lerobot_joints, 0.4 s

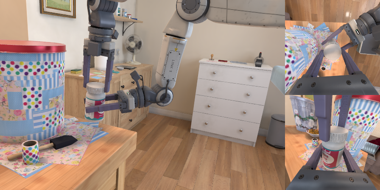R joints 5 75 96 135 77 1, 868 -64 114, 76 63 -13, 64 -76 9, 58. L joints -24 64 46 0 63 122, 847 -73 176, 10 -5 -99, -99 -14 -9, 58. Torso joints 839. Camera 478 481 335, 35 -90 -26, -92 -38 7
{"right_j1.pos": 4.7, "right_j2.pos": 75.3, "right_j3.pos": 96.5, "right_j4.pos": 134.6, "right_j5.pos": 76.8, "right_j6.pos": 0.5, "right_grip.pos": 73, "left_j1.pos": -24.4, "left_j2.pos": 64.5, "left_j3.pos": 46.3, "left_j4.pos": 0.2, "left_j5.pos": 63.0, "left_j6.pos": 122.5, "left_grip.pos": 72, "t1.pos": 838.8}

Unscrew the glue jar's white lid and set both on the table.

{"right_j1.pos": 2.6, "right_j2.pos": 75.1, "right_j3.pos": 99.0, "right_j4.pos": 142.2, "right_j5.pos": 78.2, "right_j6.pos": -1.7, "right_grip.pos": 60, "left_j1.pos": -24.5, "left_j2.pos": 63.6, "left_j3.pos": 47.5, "left_j4.pos": -0.2, "left_j5.pos": 62.3, "left_j6.pos": 168.7, "left_grip.pos": 60, "t1.pos": 838.9}
